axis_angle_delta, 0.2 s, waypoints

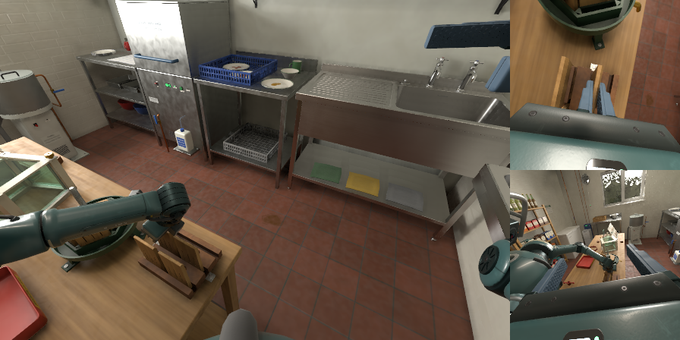R 310 -199 611, 27 96 -7, 96 -27 5, 110. L 507 241 122, 27 42 -87, 85 -53 0, 9. Base. Head -3 39. Camera 115 -5 648, 78 -4 -63, -6 -100 0

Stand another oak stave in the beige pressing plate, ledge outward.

right position: 0.0 0.0 0.0
left position: 1.1 0.9 6.0; rotation: -0.49 -0.70 -0.52 0.2; gripper: 0.0
base: 0.0 0.0 0.0
